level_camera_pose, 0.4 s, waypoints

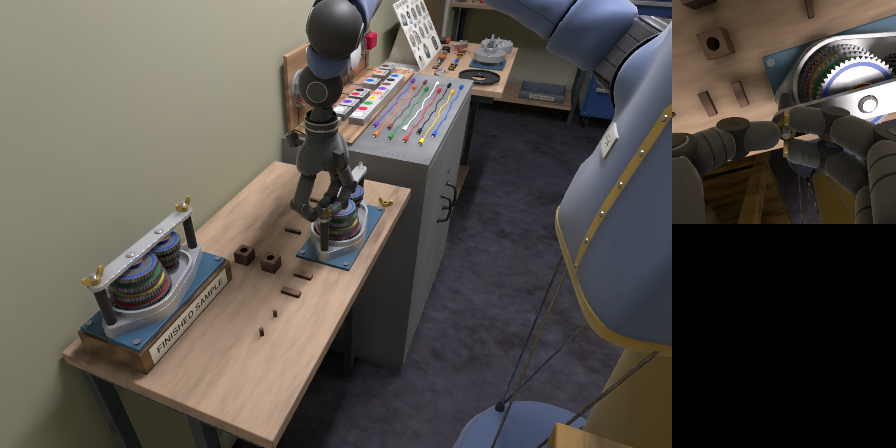R -26 533 779, 0 100 0, 68 0 73, 4, tips 0 -15 158, 15 11 160, -15 12 160. Base. Camera 656, 0 58 81, 100 0 0
R493633445500600500568500573004t500500500i500500500m500500500 B500500500

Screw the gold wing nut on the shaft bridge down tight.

R493633445500600500600500504000t500517489i500486492m500485491
